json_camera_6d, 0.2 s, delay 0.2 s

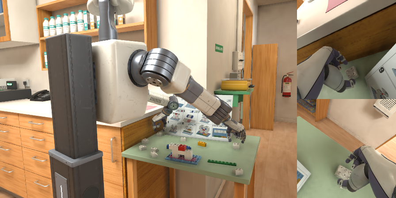R 490 231 1221, 10 95 29, 92 3 -40, 32, tips 15 14 124, 15 79 125, 7 44 74, -10 40 66, -21 39 60. L 73 205 1467, 8 95 29, 95 2 -31, 29, tips 15 -17 124, 15 -77 125, 6 -43 74, -10 -40 66, -22 -39 60. Base. Camera 447, -3 -99 -14
{"right": {"position": [0.490, 0.231, 1.221], "rotation": [0.391, -0.300, 0.870, 0.915, 0.027, -0.401], "gripper": 0.032, "thumb": [0.015, 0.014, 0.124], "index": [0.015, 0.079, 0.125], "middle": [0.007, 0.044, 0.074], "ring": [-0.010, 0.040, 0.066], "little": [-0.021, 0.039, 0.060]}, "left": {"position": [0.073, 0.205, 1.467], "rotation": [0.299, -0.304, 0.905, 0.951, 0.015, -0.309], "gripper": 0.029, "thumb": [0.015, -0.017, 0.124], "index": [0.015, -0.077, 0.125], "middle": [0.006, -0.043, 0.074], "ring": [-0.010, -0.040, 0.066], "little": [-0.022, -0.039, 0.060]}, "base": [0.000, 0.000, 0.000]}

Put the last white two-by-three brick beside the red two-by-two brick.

{"right": {"position": [0.490, 0.248, 1.223], "rotation": [0.391, -0.304, 0.869, 0.916, 0.035, -0.400], "gripper": 0.024, "thumb": [0.015, 0.020, 0.124], "index": [0.015, 0.074, 0.125], "middle": [0.007, 0.044, 0.074], "ring": [-0.010, 0.040, 0.066], "little": [-0.021, 0.039, 0.059]}, "left": {"position": [0.073, 0.205, 1.467], "rotation": [0.300, -0.305, 0.904, 0.950, 0.015, -0.311], "gripper": 0.028, "thumb": [0.015, -0.016, 0.124], "index": [0.015, -0.077, 0.125], "middle": [0.006, -0.043, 0.074], "ring": [-0.010, -0.040, 0.066], "little": [-0.021, -0.039, 0.060]}, "base": [0.000, 0.000, 0.000]}
